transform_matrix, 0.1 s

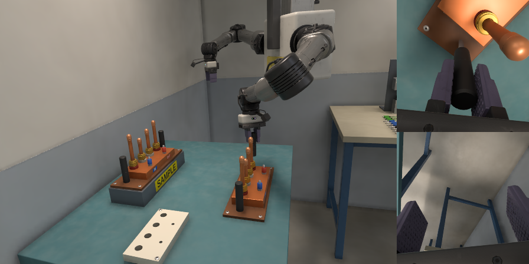R 308 -399 323, 0 0 -100, 0 -100 0, 94. L 293 211 143, 0 15 -99, 100 0 0, 23. Base. Camera 675 1197 519, -16 -94 -30, -98 19 -8
right matrix: 1.000 0.000 0.000 0.308 0.000 -1.000 0.000 -0.399 0.000 0.000 -1.000 0.323; gripper: 0.094
left matrix: -0.003 1.000 0.004 0.293 0.989 0.002 0.148 0.211 0.148 0.004 -0.989 0.143; gripper: 0.023
base: 0.000 0.000 0.000

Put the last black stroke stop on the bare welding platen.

left matrix: -0.002 1.000 0.004 0.293 0.989 0.002 0.148 0.211 0.148 0.004 -0.989 0.134; gripper: 0.001
